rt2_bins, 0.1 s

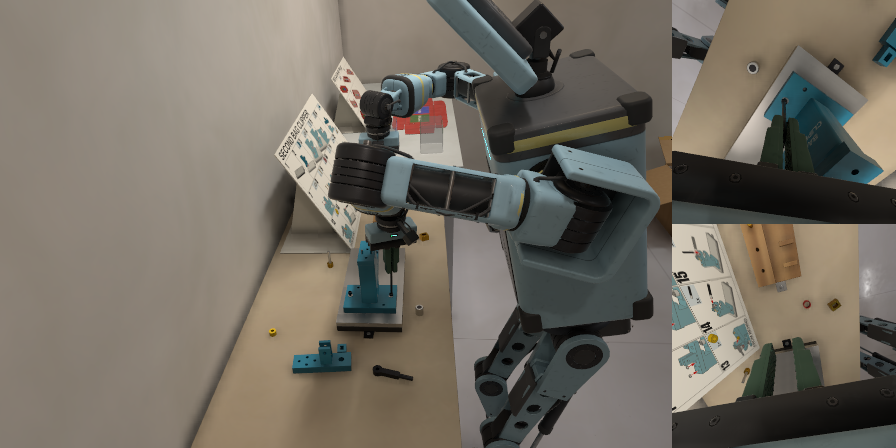R 368 -339 221, 0 0 -100, -100 0 0, 21. L 327 10 139, 4 0 -100, 93 36 4, 5. Base. Camera 244 966 851, 18 -84 -52, -98 -14 -11

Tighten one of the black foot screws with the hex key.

0 128 128 128 128 128 128 207 128 128 128 127 128 168 254 128 128 128
